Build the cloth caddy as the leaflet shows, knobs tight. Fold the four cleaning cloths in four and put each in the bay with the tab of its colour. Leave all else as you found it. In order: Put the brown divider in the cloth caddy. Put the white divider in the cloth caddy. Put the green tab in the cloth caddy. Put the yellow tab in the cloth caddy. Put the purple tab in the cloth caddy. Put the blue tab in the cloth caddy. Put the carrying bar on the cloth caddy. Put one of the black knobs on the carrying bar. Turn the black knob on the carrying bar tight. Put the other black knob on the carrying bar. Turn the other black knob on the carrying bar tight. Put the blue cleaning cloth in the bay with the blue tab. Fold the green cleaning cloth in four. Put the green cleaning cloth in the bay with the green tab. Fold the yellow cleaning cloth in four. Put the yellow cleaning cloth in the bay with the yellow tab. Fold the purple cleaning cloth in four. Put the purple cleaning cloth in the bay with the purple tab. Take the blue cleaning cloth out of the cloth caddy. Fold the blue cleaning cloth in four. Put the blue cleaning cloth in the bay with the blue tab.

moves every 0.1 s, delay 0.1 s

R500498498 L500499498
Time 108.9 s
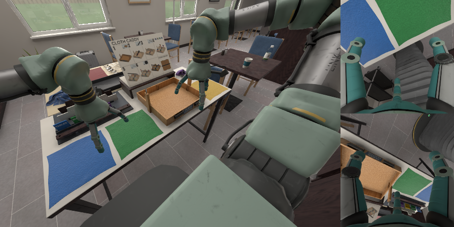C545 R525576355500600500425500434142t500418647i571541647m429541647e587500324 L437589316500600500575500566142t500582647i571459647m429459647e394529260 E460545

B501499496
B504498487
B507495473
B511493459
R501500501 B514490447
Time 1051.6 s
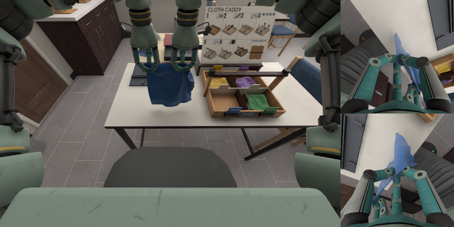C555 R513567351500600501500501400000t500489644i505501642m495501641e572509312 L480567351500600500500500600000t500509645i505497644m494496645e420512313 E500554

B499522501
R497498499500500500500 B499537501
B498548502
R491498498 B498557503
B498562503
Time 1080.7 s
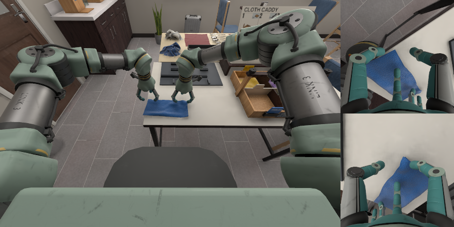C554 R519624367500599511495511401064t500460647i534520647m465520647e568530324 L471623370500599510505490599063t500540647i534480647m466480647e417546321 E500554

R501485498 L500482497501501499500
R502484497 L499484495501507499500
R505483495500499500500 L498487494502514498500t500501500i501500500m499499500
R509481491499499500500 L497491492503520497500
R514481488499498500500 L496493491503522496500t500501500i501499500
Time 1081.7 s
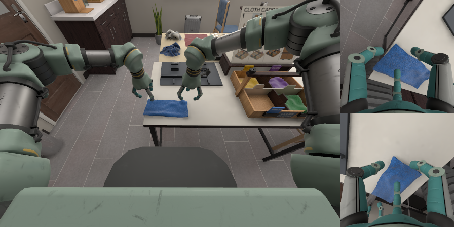C554 R528611360500600509498509400064t500459647i534520647m465520647e579520319 L469616365511598514543482588068t500542647i536479647m464479646e407543316 E500554

R525480479498497500500 L496495491504523496500t500501500m499499500
R525480479498497500500 L496495490503523496500
R525480479 L496495491503523496500t500501500i501499500m499499500
R525481480498498500500 L496495490503524496500
R525481480498498500500e527496485 L496495491503524496500t500501500i501499500m499499500
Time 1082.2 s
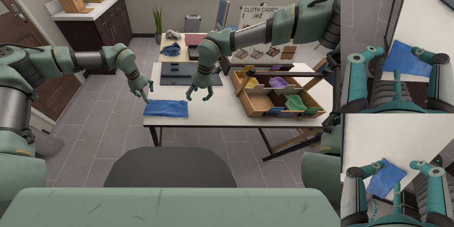C554 R537604353499600506501506400064t500459647i534520647m465520647e590514313 L468614362520597513567476570070t500543647i537478647m463478646e400543312 E500554

R525481480498497500500e527497485 L495495491503524497500
R524480479498497500500e526496484 L496495490503524497500t500501500m499500500
R525480479498497499500 L496495491503523497500i501500500m499500500
R524480479498498499500 L496495491504523496500t500501500
R524481479498498500500 L496496491503523496500
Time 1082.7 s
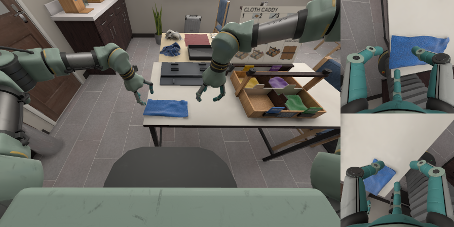C554 R546597346500600504505504400064t500459647i534520647m465520647e600511306 L466613359528595510584471546072t500544647i538478647m462478646e396544309 E500554

R524481480498498500500e524497481 L495496491503523496500t500501500i501499500m499499500
R524481481498498500500e524498481 L496495491503524496500
R524482481498497500500 L496495491503524496500t500501500i501499500m499499500
R521483482 L496495491503523497500
R518485484498498500500e517501485 L497496492503521497500
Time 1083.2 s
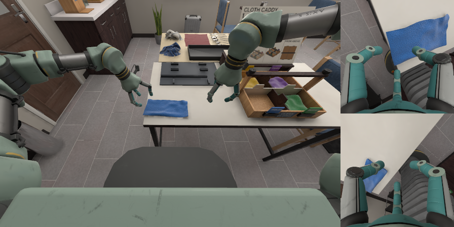C554 R554591339499600502507502400064t500459647i534520647m465520647e608510299 L465612357535594505592465520074t500545647i539477647m461477646e393545307 E500554

R515487487e514504489 L497497493503517497500
R512490490e512507493 L498497494502513498500
R507493493
hold
hold
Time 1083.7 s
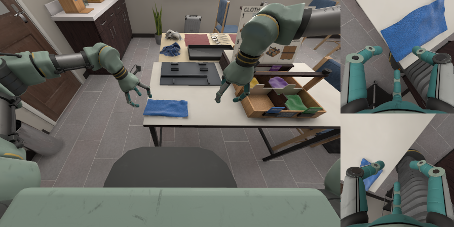C554 R559587335499600500508500400064t500459647i534520647m465520647e615510294 L464611355538593500593462500075t500546647i539477647m461477646e391545306 E500554

R500499498500499500500
R500499499
hold
hold
L500501499500500499500t500499500i499501500m501501500
L499504500500501499500t500497500i498502500m502502500
